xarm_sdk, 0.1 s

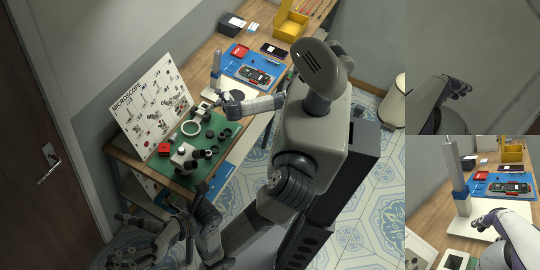R 421 -412 915, 67 -19 -72, -27 -96 0, 96, tips 15 -9 124, 24 102 125, 6 103 125, -10 40 66, -21 39 59. L 415 523 1480, 95 27 17, 32 -88 -35, 96, tips 15 12 123, 21 -106 124, 4 -106 125, -13 -107 122, -28 -104 102. Base. Camera 187 784 2241, 14 -59 -79, -96 -27 4
right.set_servo_cartesian([420.7, -411.7, 915.0, -180.0, -44.2, -15.6])
right.set_gripper_position(850)
right.move_thumb(15.2, -9.1, 124.0)
right.move_index(23.7, 102.4, 125.4)
right.move_middle(6.4, 102.7, 125.4)
right.move_ring(-9.8, 40.3, 65.8)
right.move_little(-21.5, 38.6, 59.2)
left.set_servo_cartesian([415.5, 523.1, 1480.2, -63.3, -67.3, -99.0])
left.set_gripper_position(850)
left.move_thumb(15.0, 12.0, 123.1)
left.move_index(21.1, -105.6, 124.2)
left.move_middle(3.9, -106.2, 125.3)
left.move_ring(-12.6, -106.9, 121.5)
left.move_little(-28.2, -104.4, 102.2)
base.move(0.0, 0.0, 0.0)

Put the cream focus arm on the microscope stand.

right.set_servo_cartesian([431.2, -394.9, 891.8, -180.2, -44.6, -15.4])
right.move_thumb(15.3, -9.1, 124.0)
right.move_index(23.6, 102.4, 125.6)
right.move_middle(6.4, 103.4, 125.4)
right.move_ring(-9.8, 40.1, 65.8)
right.move_little(-21.2, 38.7, 59.2)
left.set_servo_cartesian([415.7, 522.9, 1480.0, -63.2, -67.2, -99.1])
base.move(0.0, -0.1, 0.0)
